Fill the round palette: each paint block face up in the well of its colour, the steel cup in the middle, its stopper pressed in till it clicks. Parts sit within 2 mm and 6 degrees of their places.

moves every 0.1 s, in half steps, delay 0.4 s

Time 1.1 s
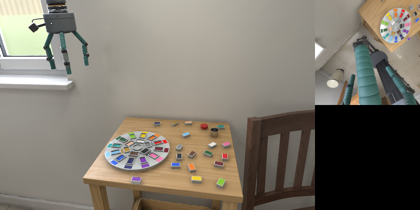C525 R416553456500600501598500480128e391462405

hold
B501500498
B505500491
B510500482
B516500473
B521501464
B525502455
B530502448
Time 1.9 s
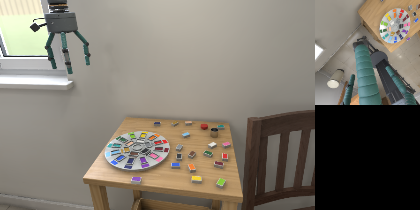C525 R419552456500600501598500478128e392462406

B535504442
B539507436
B542509430
B545511425
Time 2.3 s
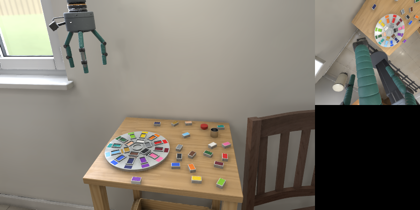C525 R436553458500600501594500467128e402461410

B547515422
B547519420
B547522418
B547525418
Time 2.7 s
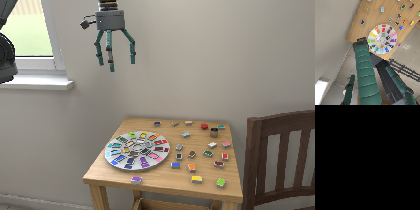C525 R460553459500600501587500451128e421461417

B545527418
B541529420
B537530423
B534531427
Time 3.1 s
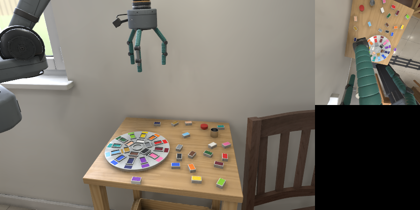C525 R492553453500600501571500430128e441462423

B530530431
B526529436
B521527443
B517523450
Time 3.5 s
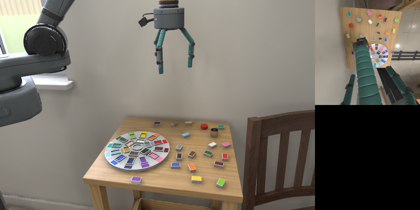C525 R513553443500600500552500415128e457462426

B513520457
B509516466
B507512475
B503506483
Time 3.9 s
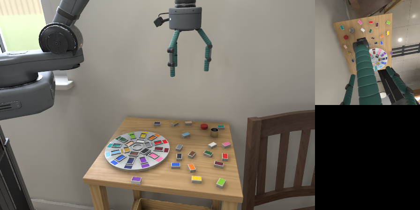C525 R524553432500600500536500407128e467462426

hold
hold
hold
hold
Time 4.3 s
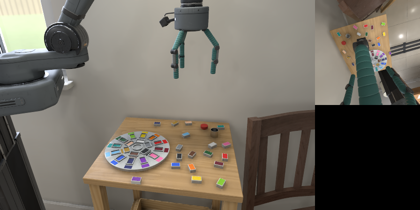C525 R527553426500600500527500404128e470462425

hold
R500506500e500508500
R500520498e500522500
R500538500e500536500
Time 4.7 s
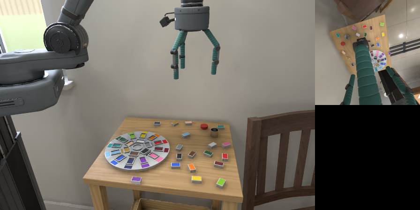C525 R527553424501600500526500403128e470462424

R500550500e502544500
R500554500e502546500
R500550500e502544500
R500542500e500542500
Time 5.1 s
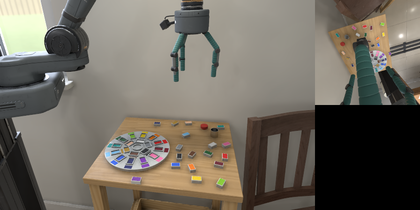C525 R527556424501600500526500403128e470464424

R500540500e500542500
R500536500e498540500
R500522500e496532500
hold
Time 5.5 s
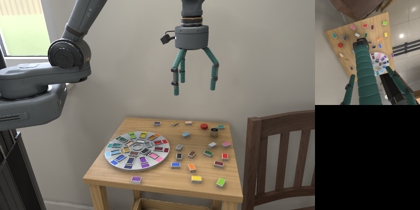C525 R528567424501600500526500403128e471473424

hold
hold
hold
hold
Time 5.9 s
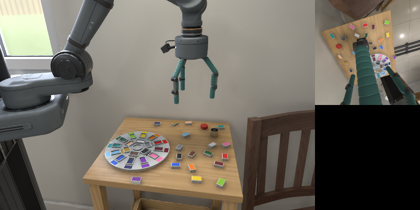C525 R528573424501600500526500403128e471481424

R488518490500506500460
R477538479500510500460
R471554471500514500460
R471564471500518500460
R471570475500520500460
